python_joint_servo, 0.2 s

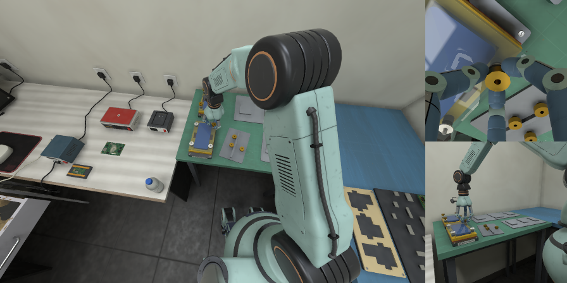R joints -22 36 93 -4 44 116, 486 201 886, 0 0 -100, -2 -100 0, 18, tips 0 -17 147, 18 4 147, -13 8 146. Torso joints 271. Base. Camera 38 210 1502, 49 0 -87, -1 -100 0
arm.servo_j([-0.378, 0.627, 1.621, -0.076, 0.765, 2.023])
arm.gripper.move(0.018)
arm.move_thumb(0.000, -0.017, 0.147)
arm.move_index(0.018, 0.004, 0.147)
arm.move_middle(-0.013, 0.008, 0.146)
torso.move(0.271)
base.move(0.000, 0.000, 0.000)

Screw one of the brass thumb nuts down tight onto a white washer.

arm.servo_j([-0.376, 0.625, 1.619, -0.074, 0.768, 2.390])
arm.gripper.move(0.002)
arm.move_thumb(0.000, 0.002, 0.137)
arm.move_index(-0.010, -0.002, 0.132)
arm.move_middle(0.004, -0.007, 0.133)
